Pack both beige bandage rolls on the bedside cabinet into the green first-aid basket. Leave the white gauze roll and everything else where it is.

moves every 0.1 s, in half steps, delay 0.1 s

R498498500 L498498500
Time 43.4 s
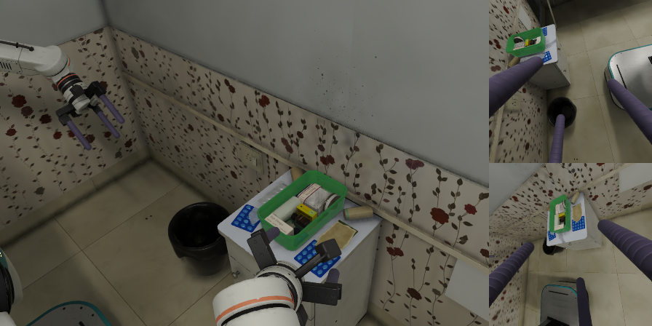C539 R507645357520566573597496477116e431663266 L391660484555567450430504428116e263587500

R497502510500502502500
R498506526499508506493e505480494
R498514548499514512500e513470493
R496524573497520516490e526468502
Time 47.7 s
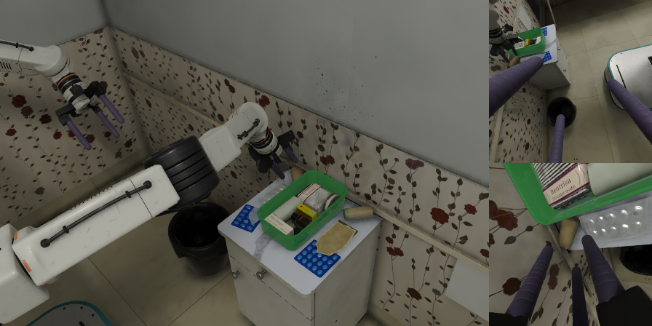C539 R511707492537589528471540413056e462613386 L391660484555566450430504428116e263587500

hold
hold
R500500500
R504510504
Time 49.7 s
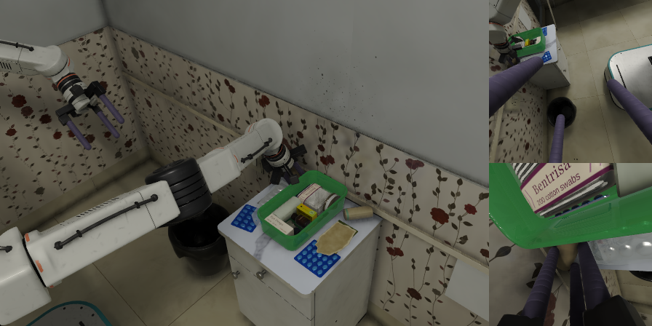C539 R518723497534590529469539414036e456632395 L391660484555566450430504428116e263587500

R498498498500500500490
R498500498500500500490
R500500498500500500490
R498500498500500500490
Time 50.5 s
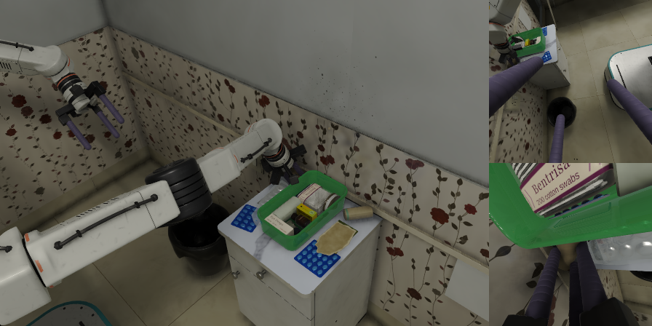C539 R518723497535589529469540414031e456632395 L391660484556566450430504428116e263587500

R498498500503502506500
R496498500507508509500
R492498503513512513500
R490496505518516519500
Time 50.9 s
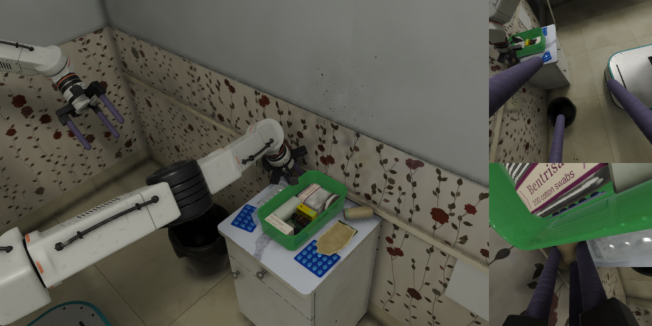C539 R518723497532590530464541416031e456632395 L391660484555566450430504428116e263587500

R487498507518520523500
R487498509516520521500
R487498509512516517500
R485498509509512513500
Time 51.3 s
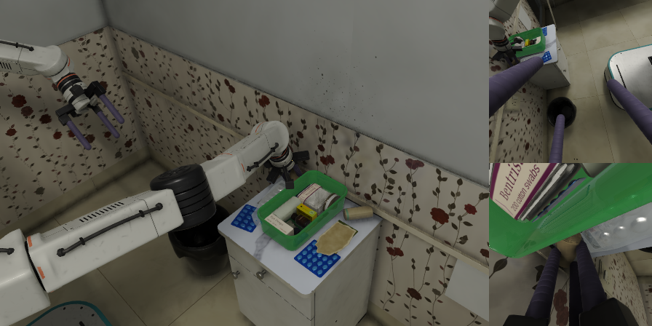C539 R516722499524590536446543428030e458633392 L391660484555566450430504428116e263587500

R481498514509512513500
R475498518509514515500
R466500527511508513500
R459500536513502509500
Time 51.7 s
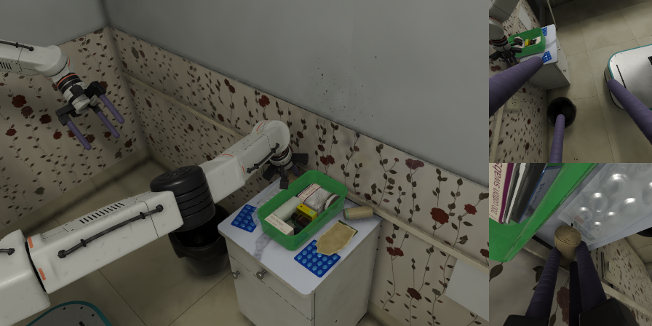C539 R514722500520590538434542437030e457634393 L391660484555566450430504428116e263587500

R450500544515498509500
R442502551515494509500
R435508560515490509500
R429514564517488509500
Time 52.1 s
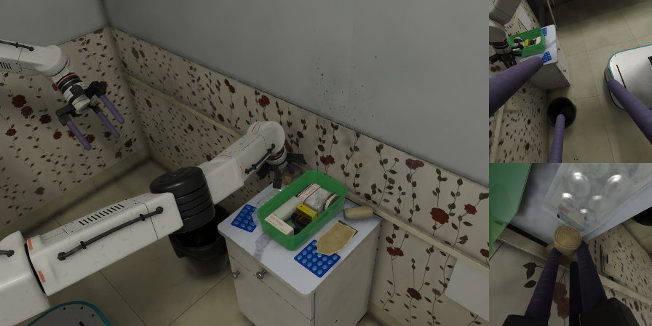C539 R510721504520588543430544443031e457635392 L391660484555567450430504429116e263587500

R431528560517486507500
R434546554515486507500
R434562546
R427576538
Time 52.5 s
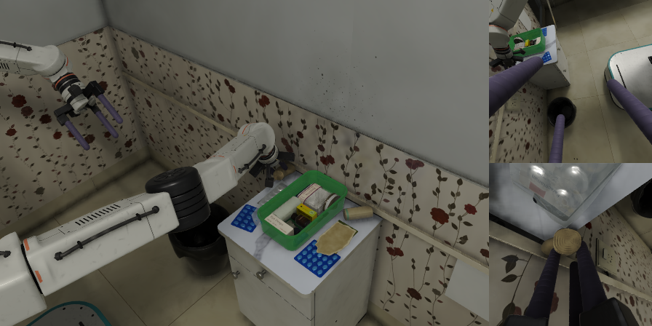C539 R505722510523584548433550445031e455636394 L390659483556567450430505428116e263587500

R504508502498502502500
hold
R495518510501498514490
R490514505503492508490
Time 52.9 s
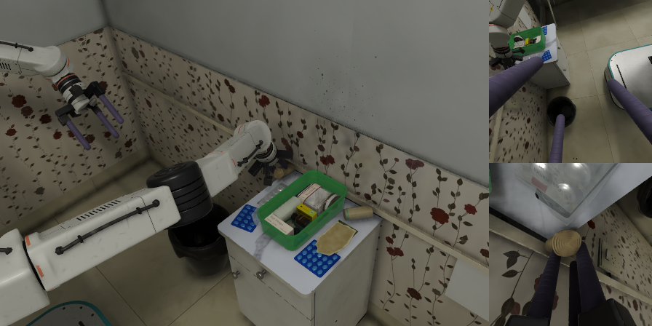C539 R506721510527584546433551446028e456633394 L390660485556566450431504428116e263587500

R492520503503494506490 L503498494
R492516503503494506490
R490514505502494504490
R490514505502494504490
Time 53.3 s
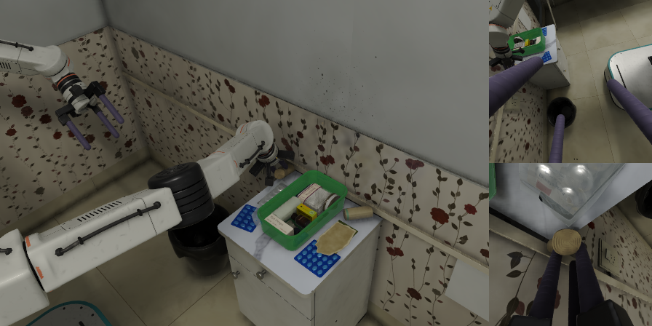C539 R507720509526585547432550446026e457633393 L391660484555566450430504428116e264587500

R490512503
R488512505
R488510505
R490510501
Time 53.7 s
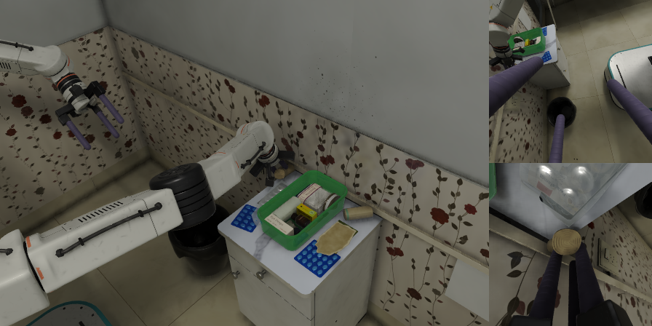C539 R506720509525584547433551446025e458632392 L391660484556566450430504428116e263587500

R492508501
R490506501 L502498498
hold
R490508501500498502519 L500500498
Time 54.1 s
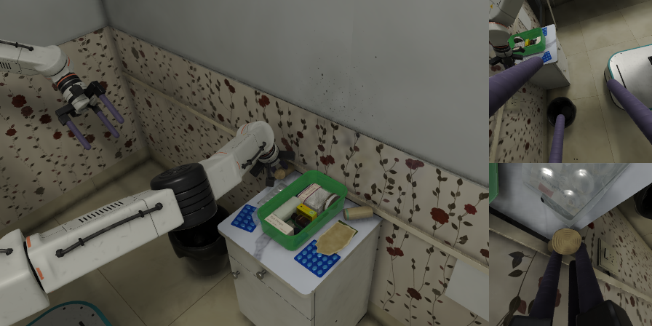C539 R507720508525584548433551446025e459632391 L391660484555566450430504428116e263587500

R492508501500500504500
R492508501501504508521
R498506498501514512500
R502506496501520514500 L500498498
